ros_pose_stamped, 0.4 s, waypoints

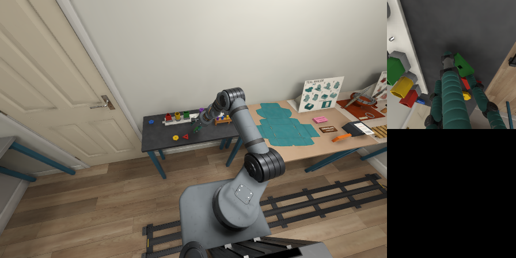R 657 36 61, 31 34 -89, -60 -66 -46, 60. Base. Head -9 52. Camera 13 156 883, 61 -10 -79, -16 -99 0
pose: {position: {x: 0.6566, y: 0.0363, z: 0.0613}, orientation: {x: -0.906, y: 0.351, z: -0.084, w: 0.222}}
gripper: {position: 0.0598}
base: {forward: 0.0000, left: 0.0000, turn_left: 0.000}
head: {pan: -0.163, tilt: 0.909}

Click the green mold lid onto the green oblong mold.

pose: {position: {x: 0.7607, y: 0.0692, z: 0.1112}, orientation: {x: -0.800, y: 0.552, z: -0.133, w: 0.192}}
gripper: {position: 0.0499}
base: {forward: 0.0000, left: -0.0001, turn_left: 0.000}
